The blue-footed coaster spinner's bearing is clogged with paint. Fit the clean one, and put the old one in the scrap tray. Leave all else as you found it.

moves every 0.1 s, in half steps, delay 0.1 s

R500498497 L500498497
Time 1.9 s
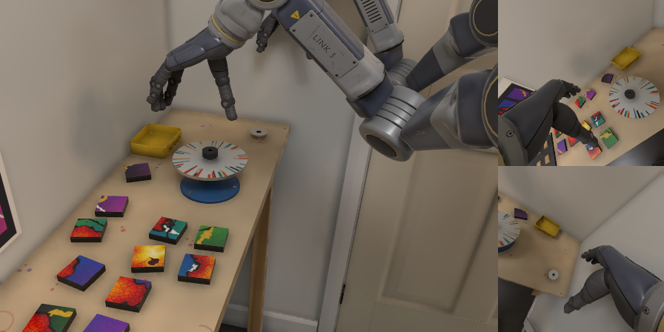C531 R523576510500600500407500536096t515488623i521606624m504606625r487607622l472604602e589589497 L482574421500600500593500464096t515512623i521394624m504394625r487393622l472396602e561574413

B500500506
B500500521
L502500496 B500500538
B500500547
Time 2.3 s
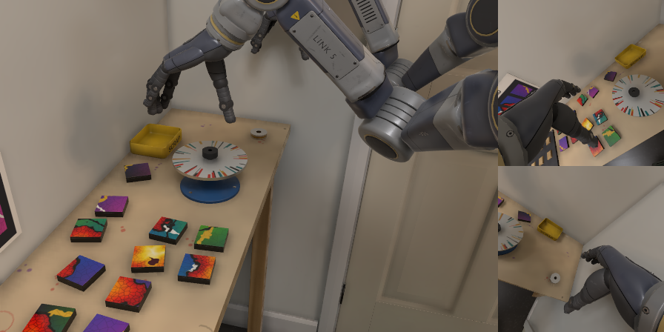C531 R519576506500600500405500532096t515488623i521606624m504606625r487607622l472604602e586589496 L481574416500600500595500468096t515512623i521394624m504394625r487393622l472396602e560574412

B500500544
B500500530
hold
hold
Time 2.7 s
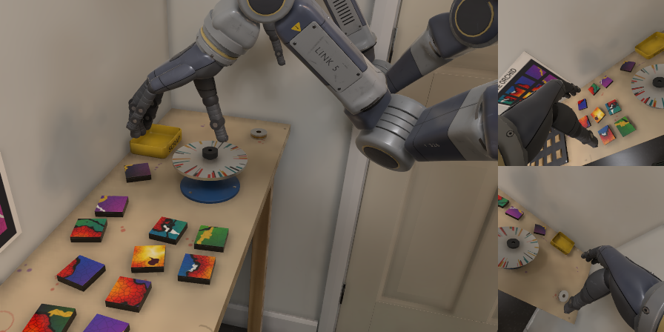C531 R505576494500600500402500521096t515488623i521606624m504606625r487607622l472604602e573589492 L478574401500600500598500479096t515512623i521394624m504394625r487393622l472396602e558574405

hold
hold
hold
hold
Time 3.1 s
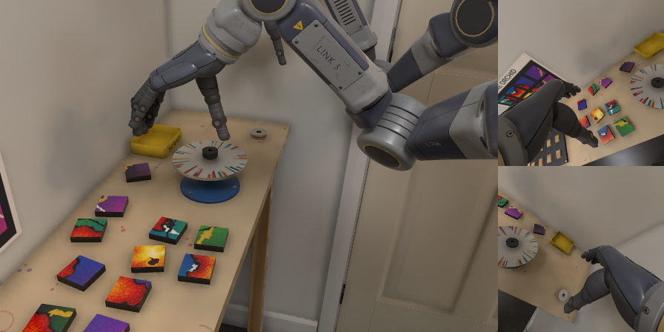C531 R506576496500600500402500522096t515488623i521606624m504606625r487607622l472604602e573589493 L479574402500600500598500478096t515512623i521394624m504394625r487393622l472396602e558574405

hold
Ri501500500r500487501l500497502
Ri502500500m501500500r500460494l502476507
Ri502500500m502500500r502439468l506444494
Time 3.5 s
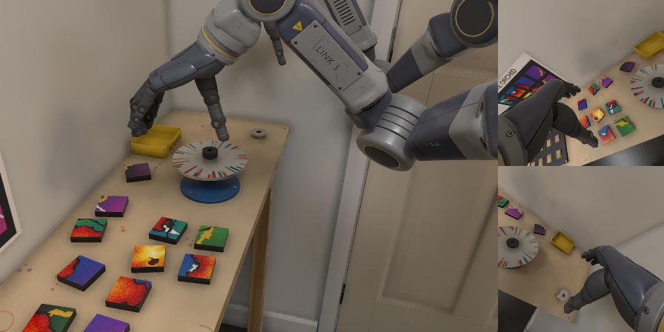C531 R506576495500600500402500522096t515488623i522605624m504606625r487599622l472602603e573589492 L479574402500600500598500478096t515512623i521394624m504394625r487393622l472396602e558574405

Rm502500500r503449451l507439465
Rr502476453l504462454
Rr501496474l501491464
Rl500500488
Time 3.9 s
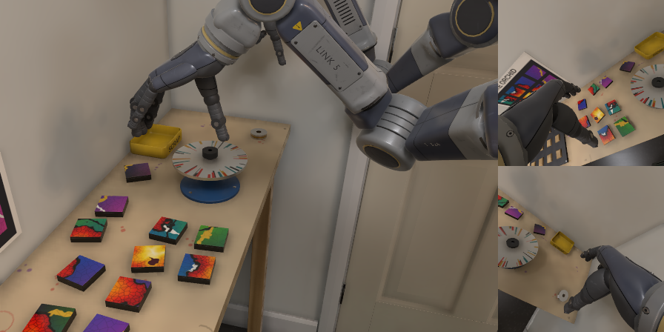C531 R506576495500600500402500522096t515488623i523606624m506606625r490540571l478537569e573589492 L479574402500600500598500478096t515512623i521394624m504394625r487393622l472396602e558574405

Rr500500498l501500498
Rr500500499l501500498
Rl500501497 Li501500500r500513502l500503502
Li502500500m501500500r500546492l502524507
Li502500500m502500500r502561468l506556494
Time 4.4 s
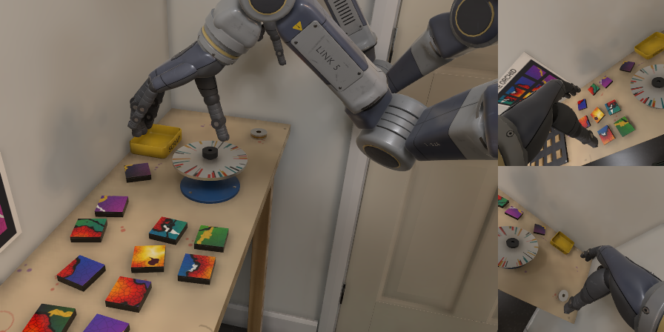C531 R506576495500600500402500522096t515488623i523606624m506606625r490540566l479538561e573589492 L479574402500600500598500478096t515512623i521394624m504394625r487393622l472396602e558574405

Lr503549450l507561465
Rl501500500 Lr502521455l505538454
Lr501504475l502510464
Ll500499488
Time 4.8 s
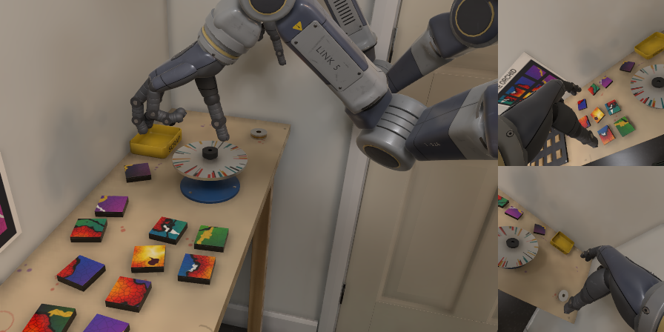C531 R506576495500600500402500522096t515488623i523606624m506606625r490540566l478539560e573589492 L479574402500600500598500478096t515512623i523394624m506394625r490460576l479462575e558574405

Rt500502501i501497501m500498500 Lt500499501i501503501m500502500r500500497l500499495
R498502492500502500500t500510501i501487501m500490500 L504502500505494497500t500490501i501513501m500510500
R496506484500504500500t500511501i500485501m500488500 L507508501512486492500t500489501i500515501m500512500
R492512475500508500500t500514501i500488500m500488500 L510516502520478486500t500485501i500512500m500512500
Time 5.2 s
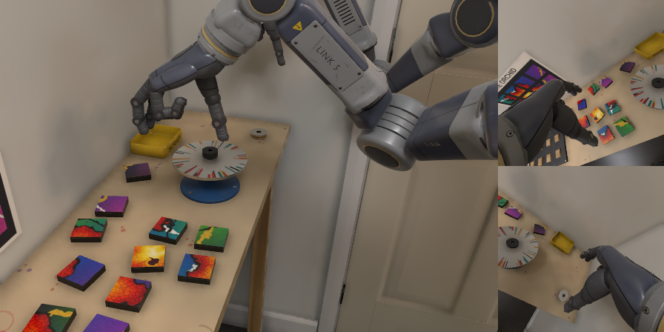C531 R506576495500600500402500522096t515489623i524604625m506605625r490540566l479539560e573589492 L479574402500600500598500479096t515511623i524396625m506395625r490460567l478461561e558574405

R487516469500510500500t500512500i500490500m500488500 L514522502528470479500t500487500i500510500m500512500
R483520462501512502500t500512500i500489500m500488500 L515524504530466476500t500487500i500511500m500512500
R480524456501514502500t500512500i500489500m500488500 L515526504532464475500t500487500i500511500m500512500
R480526452502514499500t500502500i500500499m500499500 L518528504534462474500t500488500i500511500m500512500
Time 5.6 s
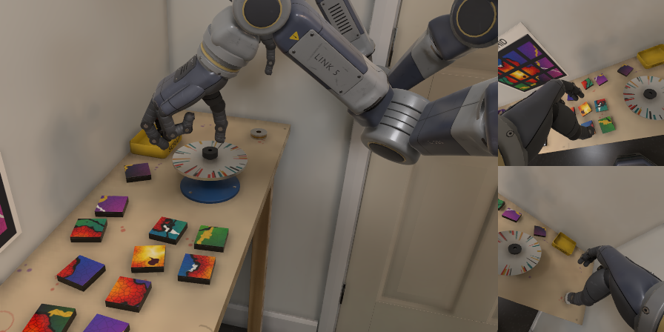C531 R503580489500600500404500529063t515507625i524584626m506587625r490540566l479539560e572591488 L482578404513597522599487500062t515492624i524416626m506413625r490460566l478461560e560572407

R479528450502514499500t501517498i499493499m500492498r500500498l500500499 L520528504534462474500t500490500i500512500m500512500
R478528451500516500500t500502500i500497500m500495500r500499500l500501500 L520528504533462477500t500491500i500512500m500512500e520486513
R478528451500516500500t500503500m500495500l500501500 L521528505533460477500t500491500i500506500m500505500
R478528451500516500500t500508499i500495500m500496500r500500501l501500500 L520528508534462474500t500497500i500504500m500505500
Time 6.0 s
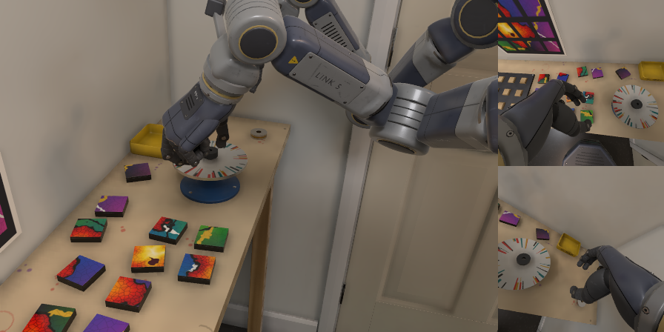C531 R498586478500600500408500540042t516520624i523576625m506578624r490540565l479539559e569594483 L486585406520584550591465522034t515479624i524431626m506428625r490460566l478461560e563570409

R478528451500516500500t500499500i500499500m501500500l500499500 L521530505532462475500t500497500m500503500
R477528449500514500500t500498500i500501500m500500501 L520530504532462475500t500497499i500503499m500503499
R479528450501514502500 L521530505534462474500t500499500i500500499m501501500
R481524453501510502500 L523530506534462474500t500496499i500502499m500502499
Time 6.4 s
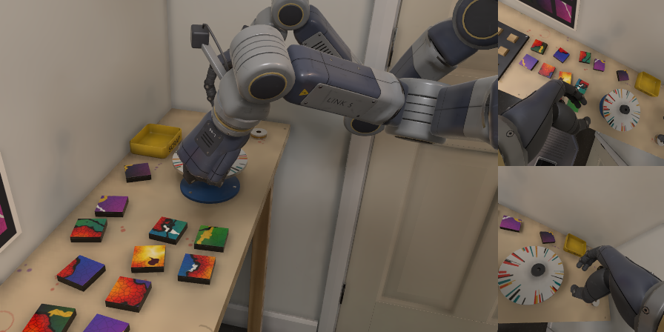C531 R492593468501600500414501551041t515520624i524575625m506576625r490540566l479539560e566596477 L490591409516564575573441535025t515474624i524435626m506433625r490460566l478461560e568568411

R481520458500506500500e487496487 L524530508532462475500t501490498i499504499m500505499r500500497l501499498
R484518463500504500500m500500499e488496490 L524530508532462475500t501484495i499508498m500508497l501500497
R486516467e490498489 L524530508532462475500t499503501i500498501m500499501r500500499l501500499e524470513
R487516469 L522530509532462475500t499508502r500500502l500500501
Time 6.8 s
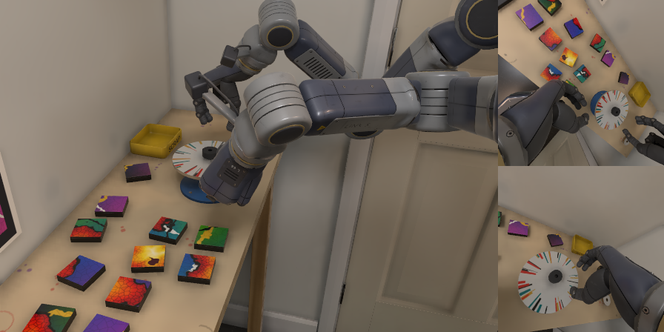C531 R488598459500600500417500556043t515518624i524576625m506576626r490540566l478539560e563596473 L494597412501540592549420535010t516464622i523439624m506438624r490460564l479461558e575564413

R487514470 L523530511533464477500m500495502
R490512476 L525530510533464477500l500500501
R492508479 L525528510532462475500i500499500
R496504487 L524528513532464475500
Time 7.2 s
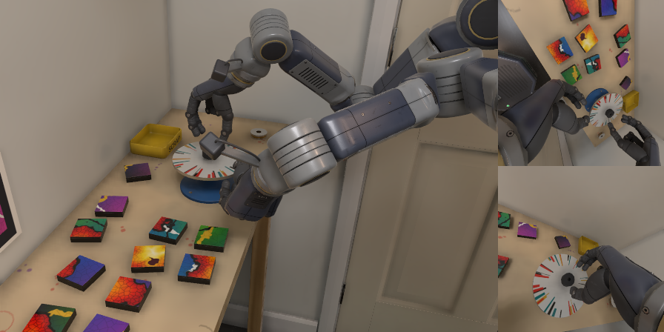C531 R485602453500600500417500556044t515518624i524576625m506576625r490540566l478539560e562596470 L498603415479517596524405522022t515471624i524435625m506435625r490460566l479461559e580557416

L523526511529466477500
L518520509522472482500
L514514506516480487500
L508508503510490493500
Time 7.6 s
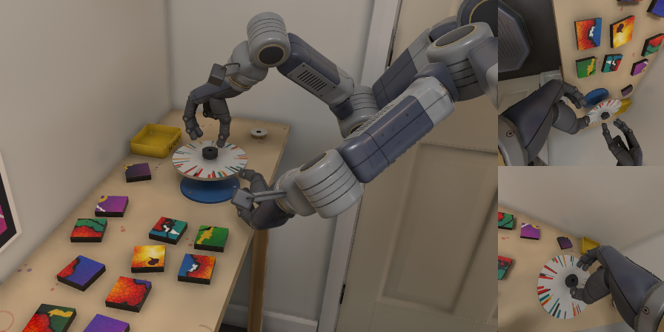C531 R484602451500600500417500556044t515517624i524576625m506576625r490540566l478539560e561596470 L502608417456502590503400504023t515472624i524434625m506434625r490460566l479461559e583550417

hold
L501500497
hold
L504498498500500500500
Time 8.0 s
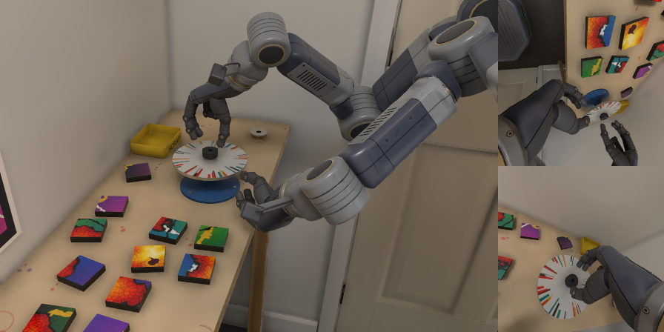C531 R484602451500600500417500556044t515517624i524576625m506576625r490540566l478539560e561596470 L503609418452500588500400500023t515472624i524434625m506434625r490460566l479461559e583548417

hold
R503498496
R504498496
hold
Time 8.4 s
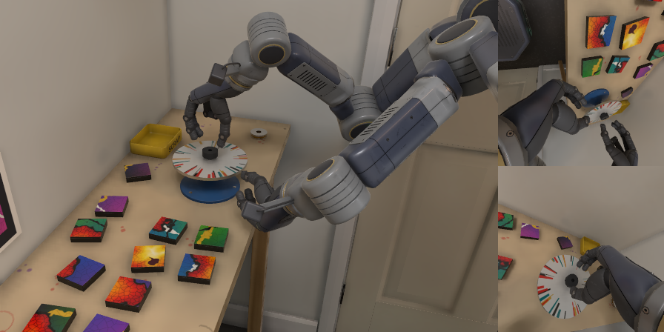C531 R484602451500600500417500556044t515518624i524576625m506576625r490540566l478539560e561596470 L503609418452500588500400500023t515472624i524434625m506434625r490460566l479461559e584548417

hold
R502508499
R502518499
R502524499
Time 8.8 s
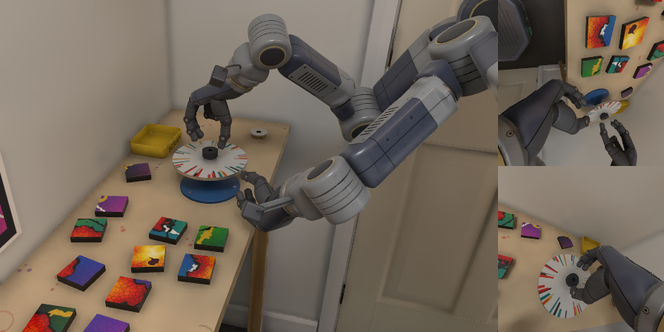C531 R484603451500600500417500556044t515517624i524576625m506576625r490540566l478539560e562596469 L503609418452500588500400500023t515472624i524434625m506434625r490460566l479461559e584548417

R501524497t500504500i500496500m500496500
R501522497t500505500i500495500
R504520498i500495500m500496500
R502510499t500504500i500495500m500496500
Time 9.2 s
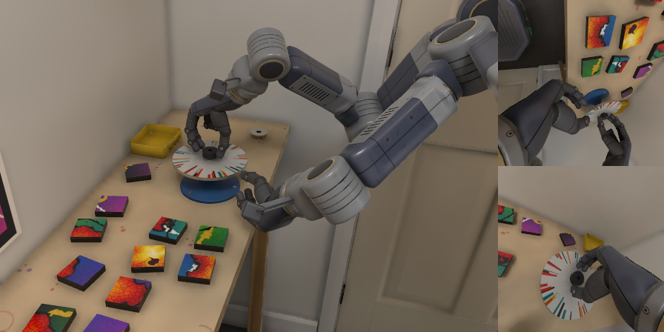C531 R485609451500600500417500556036t515521624i524572625m506573625r490540566l478539560e565599469 L503609418452500588500400500023t515472624i524434625m506434625r490460566l479461559e584548417

Rt500503500i500495500m500496500
Rt500504500i500495500m500496500
Rt500504500i500495500m500496500
Rt500499500i500495500m500496500
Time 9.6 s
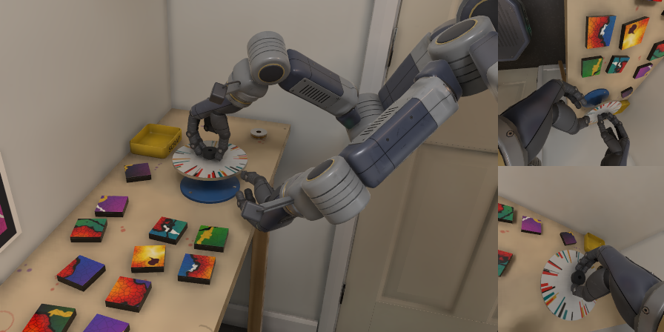C531 R485610451500600500417500556029t515524624i524567625m506569625r490540566l478539560e566599468 L503609418452500588500400500023t515472624i524434625m506434625r490460566l479461559e584548417

Ri500497500m500496500
Ri500500499m500496501
Rt500502500i500498500m501500500
Rt501514497i499493498m500496498r500500499l501501499
Rt502524494i498488497m500491496r500500497l501500497
R503500496500498500500t502530490i498485495m499487494
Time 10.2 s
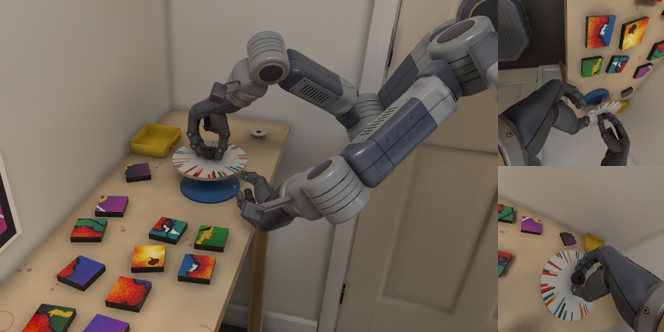C531 R484610451500600500417500556025t516524624i524564626m506565625r490540566l479539559e566599469 L503609418452500588500400500023t515472624i524434625m506434625r490460566l479461559e584548417

R501498497500486500500i498484495m499487494r500500497l501500497
R501498497500474500500t503530489i497483494m499485493r500500497l501500497
R502498499500468500500m500485494
R502498499500466500500t502534486i497482493m500484493r500500497l500500498
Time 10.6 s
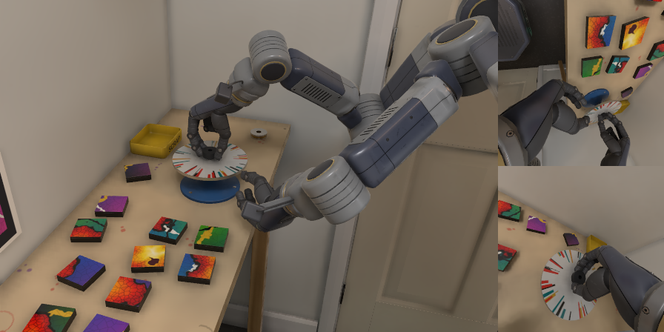C531 R485610451500600500412500547022t517526624i524562625m505564624r490540562l479539556e567600469 L503609418452500588500400500023t515472624i524434625m506434625r490460566l479461559e584548417

R501498497500466500500t501537484i497480492m500483492r500500497l500500498
R501498497501466502500t499537484e513500518
R500498496501466502500t497537484i496480492m500485493r500501498l500501498 L501500497
R500498496500466500500t494537484
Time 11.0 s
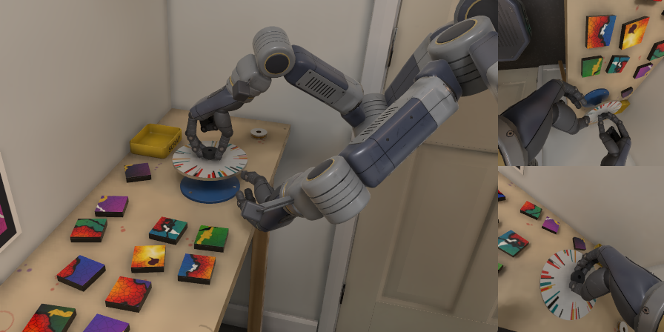C531 R485610451500600500403500524020t522527624i524563625m506561624r490540559l479539553e570600472 L503609418452500588500400500023t515472624i524434625m506434625r490460566l479461559e583548417

R502498495498464501500
R502498495498464501500t491537484i497479492m499487494r499501499l500501499
R502498495500464500500
R502498495500466500500
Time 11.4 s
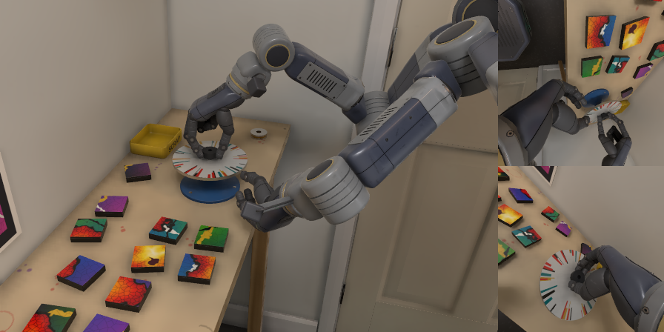C531 R484610451500600500400500501020t523527624i523563625m506561624r490541558l479540552e572600475 L503609418452500588500400500023t515472624i524434625m506434625r490460566l479461559e583548417

R501498497500466500500t492537484r500501499l500501500
R500498500501468502500
R499498503501480502500t497537484i498480492m501483492r500502499
hold
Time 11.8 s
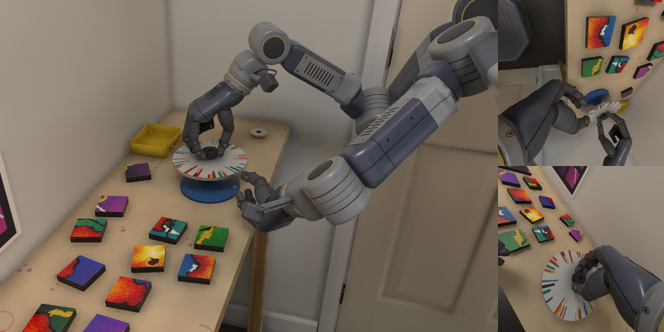C531 R485610450500600500404500473021t514526624i523561625m505564625r490542556l478542551e573599477 L503609417452500588500400500023t515472624i524434625m506434625r490460566l479461559e583548417

hold
R501498502t501529489i497487495m499486494
R502496504t501510498i499496499m499495499
Rt502499500i500501500m499500500
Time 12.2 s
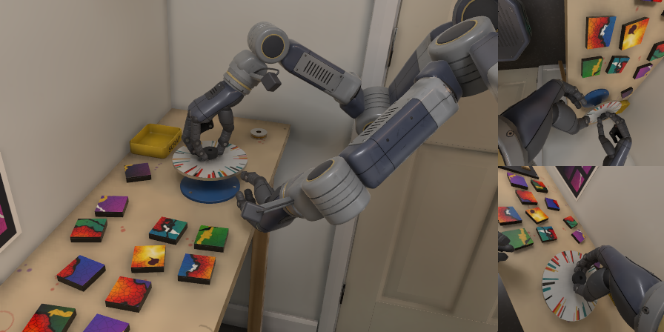C531 R485610450500600500405499469021t511526624i525560625m507565625r490543556l478542551e573599478 L503609417452500588500400500023t515472624i524434625m506434625r490460566l479461559e583548417

Rt502498500i500503500m500501500
Rt501497500i499504500m500503500
R497498504t500497500i499504500m500504500
R476500510501504497500t501491500i500513500m500511500r500499502l501498502
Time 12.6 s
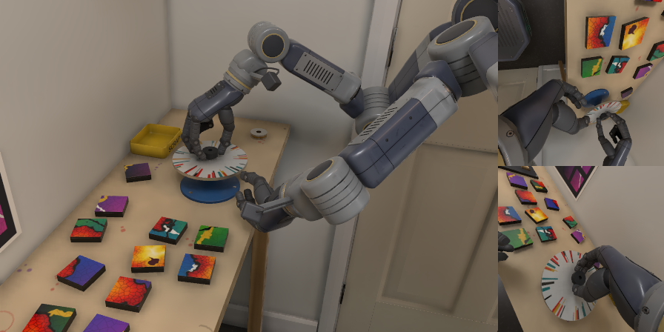C531 R485610451499600500405499469027t513523624i525564626m506567626r490543556l478542551e573599478 L503609418452500588500400500023t515472624i524434625m506434625r490460566l479461559e583548417

R455502513499506498500t502494500i499513499m500508499r500498506l500499503
R451500504500506500500i500509500r500499504l501498506
R457498490501506502500t502502500i500502500m500501500r500499503
R472498471501508502500t503506500r500498504l500500503
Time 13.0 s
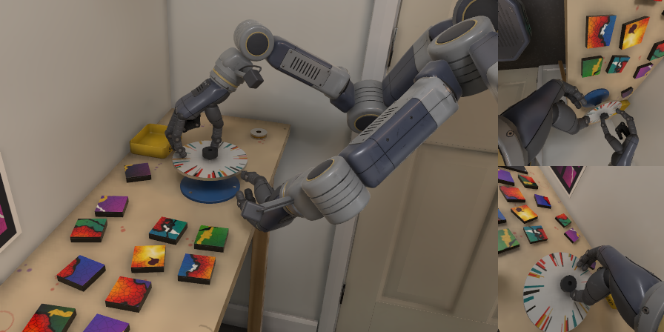C531 R477610453501600500404501473050t513512624i524577625m506576625r490541560l478540554e567595479 L503609418452500588500400500023t515472624i524434625m506434625r490460566l479461559e583548417

R488498459501508502500t505507500l500500502
R510498457500506500500t507506500r500499503l500500502e498502492
R530500462500506500500t509502501r500500502e513512494
R543502483500508500500t508497501e525520496
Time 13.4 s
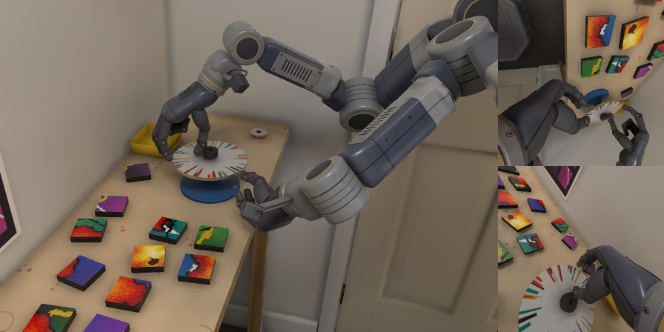C531 R473609447500600500403500477039t512523623i524577625m506577626r490539564l478539558e563594477 L502609418452500588500400500023t515472624i524434625m506434625r490460566l479461559e583548417

R546502506500508500500t505494501r500501501
R531500527500506500500t501493501
R514500538500506500500t498493500
R493500539500506500500t494494500
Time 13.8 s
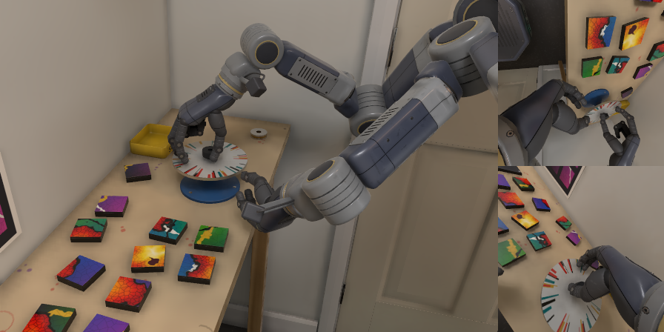C531 R481610447500600500402500482040t523521624i524577625m506577626r490540566l478539559e569598477 L503609417452500588500400500023t515472624i524434625m506434625r490460566l479461559e583548417

R476500537502506499500
R462500519502506499500t490503500
R458498496501506502500t490510500
R469498473499506503500t495513500
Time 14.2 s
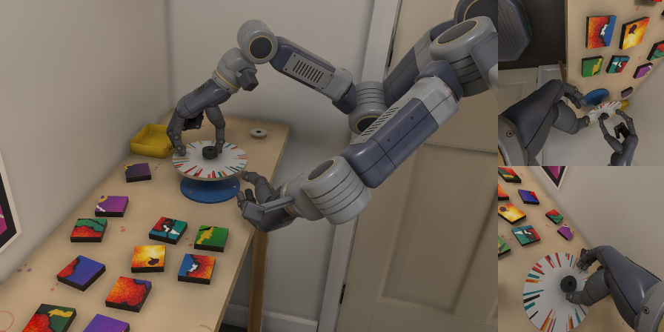C531 R477610454501600500401501487055t516506624i524577625m506577626r490540566l478539559e567596478 L503609418452500588500400500023t515472624i524434625m506434625r490460566l479461559e583548417

R485496456500506500500t500513500
R509496455500508500500t505510500
R528498462501508502500t509505500
R542500481500506500500t509498501
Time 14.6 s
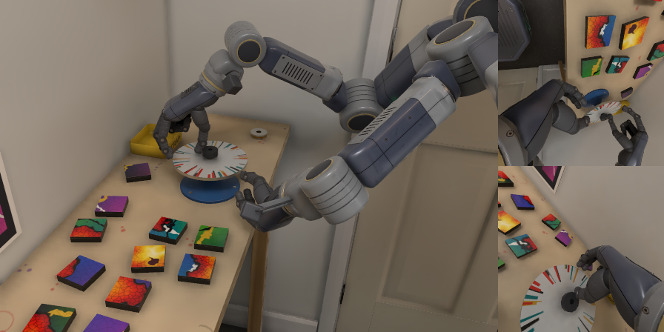C531 R473609449500600500400500492037t507524623i524577625m506577626r490540566l478539559e563594476 L502609418452500588500400500023t515472624i524434625m506434625r490460566l479461559e583548417

R544502503500506500500t507492501
R533504526500508500500t503487502
R518502540500508500500t498485502
R495502545500506500500t493487501
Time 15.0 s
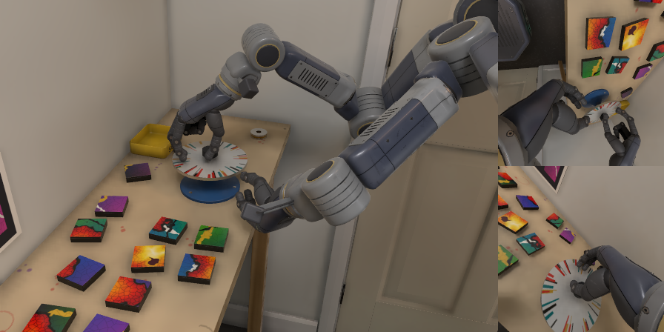C531 R480609447500600500400500496033t521528623i524577625m506577626r490540566l478539559e569598475 L503609417452500588500400500023t515472624i524434625m506434625r490460566l479461559e583548417

R476502541502506499500t491491501
R462500521500506500500t490501500
R458498496500506500500t490509500
R469498473501506502500t495514500e472484498
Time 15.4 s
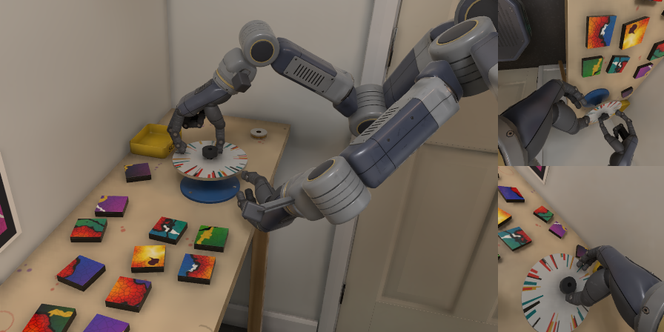C531 R477610455501600500400501502058t516503624i524577625m506577626r490540566l478539559e567597476 L503609418452500588500400500023t515472624i524434625m506434625r490460566l479461559e583548417

R485496456501506502500t500515500
R508498453501506502500t506512500
R529500459500506500500t511505500
R543502479500506500500t511497501
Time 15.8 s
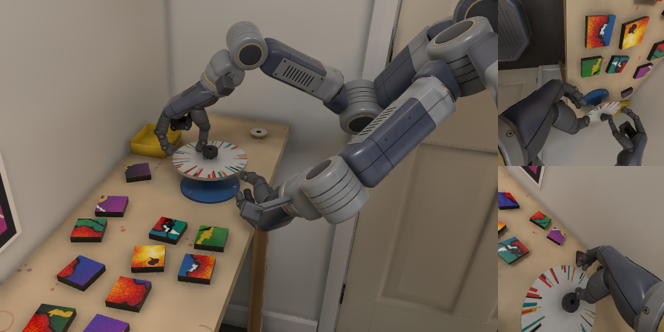C531 R473609450500600500400500506037t505525623i524577625m506577626r490540566l478539559e563595475 L502609418452500588500400500023t515472624i524434625m506434625r490460566l479461559e583548417

R546502502500508500500t509490502
R536504527499508498500t504486503
R519502542500506500500t498485502
R497502544500506500500t492487502
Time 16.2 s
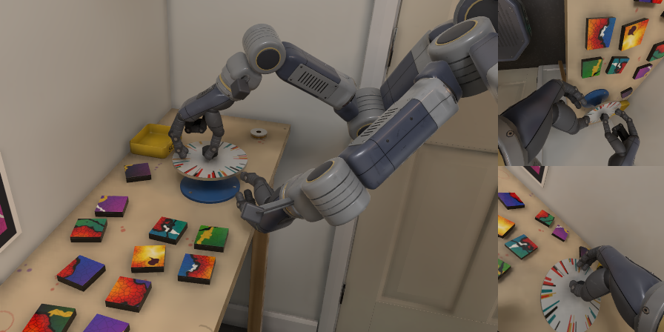C531 R480609449500600500401500511036t524525623i524577625m506577626r490540566l478539559e568598474 L503609417452500588500400500023t515472624i524434625m506434625r490460566l479461559e584548417

R478502540502508499500t488493501
R463500521502508499500t490502500
R458498496501506502500t491510499
R469498473499506503500t496513499
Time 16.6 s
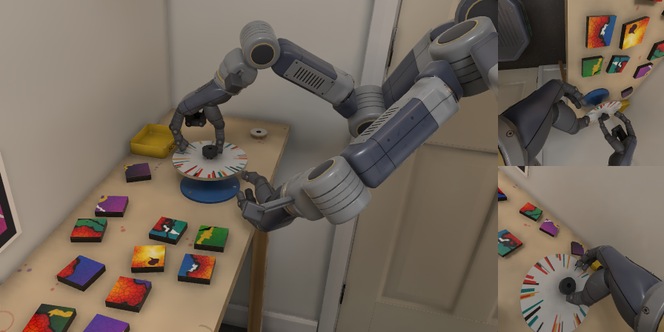C531 R478610457501600500401501516058t515504625i524577625m506577626r490540566l478539559e567597475 L503609418452500588500400500023t515472624i524434625m506434625r490460566l479461559e583548417

R487498455500506500500t502512500
R509496455500506500500t506506500
R530498462501506502500t507500501
R542500486501506502500t505496501e521514498
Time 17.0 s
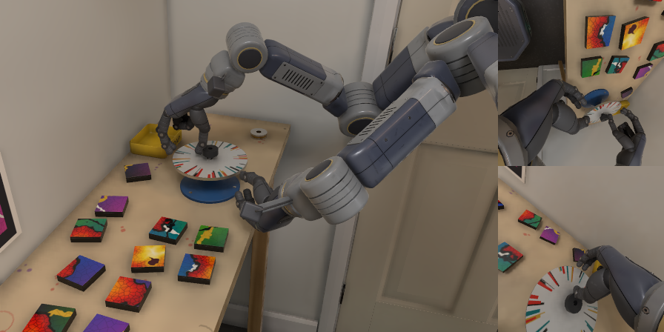C531 R473609450500600500402501520038t511523623i524577625m506577626r490540566l478539559e562595473 L502609418452500588500400500023t515472624i524434625m506434625r490460566l479461559e583548417

R545500504500506500500t501499501i500496500m500495500
R543498514t497502501i500495500
R537496515t496504500i500495500m500494500
R522496509500488500500t497499500i500495500m500494500
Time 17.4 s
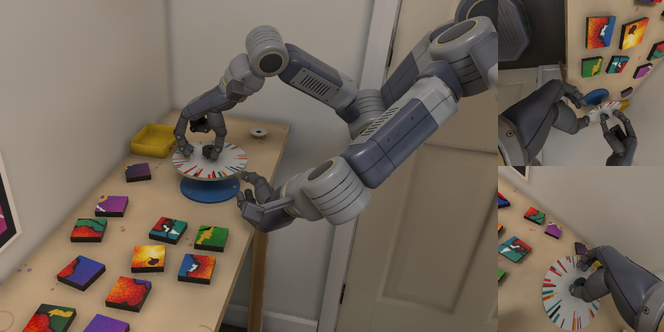C531 R481609449500600500403500524038t519521624i524575625m506574626r490540566l478539559e568599473 L503609417452500588500400500023t515472624i524434625m506434625r490460566l479461559e583548417

R507498501500476500500i500495500m500494500
R501498497500472500500i500495500m500494500
R501498497502472499500i500495500m500494500
R504498498502472499500i500495500m500497500
